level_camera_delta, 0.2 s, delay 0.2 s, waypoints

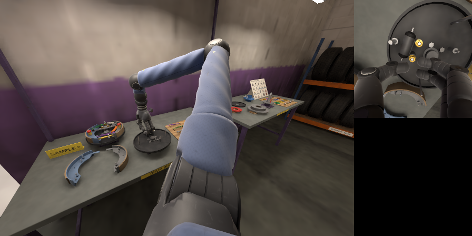R -225 473 706, -1 100 0, 77 0 -64, 16, tips 0 -20 159, 15 19 160, -15 18 160. Base. Head -76 27. Camera 576, 0 46 89, 100 0 0

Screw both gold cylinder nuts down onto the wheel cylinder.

R499458500500500500499t500501500i500500500m500500500 B500500500
